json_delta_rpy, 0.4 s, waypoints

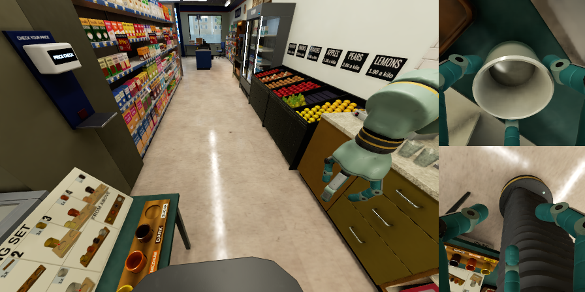R 312 -327 434, 0 0 -100, -100 9 0, 60, tips 0 -38 147, 33 19 147, -33 19 146. L 224 758 66, 0 3 -100, 20 98 3, 72, tips 0 45 147, 38 -22 146, -37 -21 147. Base. Head -5 38. Camera 111 -5 759, 78 -7 -62, -9 -100 0

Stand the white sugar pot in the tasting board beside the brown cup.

{"right": {"position": {"x": -0.9, "y": -0.8, "z": 0.0}, "thumb": {"thumb_x": 0.0, "thumb_y": 0.7, "thumb_z": 0.0}, "index": {"index_x": 0.0, "index_y": 0.1, "index_z": -0.1}, "middle": {"middle_x": -0.3, "middle_y": 0.1, "middle_z": 0.1}}, "left": {"position": {"x": -1.1, "y": -0.9, "z": 113.9}, "grip": 0.39, "thumb": {"thumb_x": 0.0, "thumb_y": -11.7, "thumb_z": -1.8}, "index": {"index_x": -14.5, "index_y": 8.3, "index_z": -3.6}, "middle": {"middle_x": 14.6, "middle_y": 8.4, "middle_z": -3.7}}, "base": {"forward": -0.1, "left": -0.2, "turn_left": 0.0}}
